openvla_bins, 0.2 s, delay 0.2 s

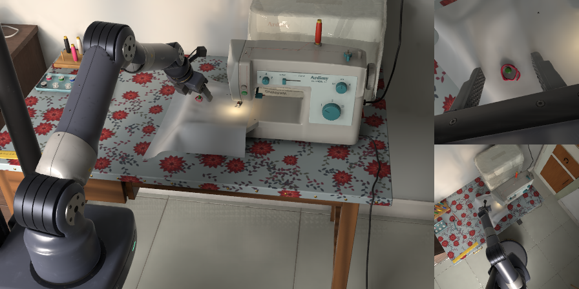R -56 -157 1758, 34 39 86, 81 34 -48, 66. Camera 1077, -5 -77 -63

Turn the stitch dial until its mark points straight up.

127 120 116 129 127 126 154
